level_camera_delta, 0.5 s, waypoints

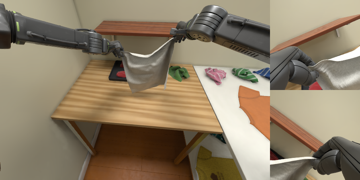R 175 204 514, -10 88 47, 9 -46 88, 0, tips 15 46 100, 15 52 107, 4 40 102, -11 41 102, -24 43 92. L -61 290 537, 41 88 26, -7 31 -95, 0, tips 11 -43 101, 16 -48 106, 3 -45 104, -11 -42 102, -23 -43 92. Base. Head 6 45. Camera 1452, 0 70 71, 100 0 0

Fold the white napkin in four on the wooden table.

R515542476493499503500t501515492i501478491m500500500r500500500l500500500 L487464481512495521500t505482490i500518492m501505498r500501500l500501500 B500500500 E500501
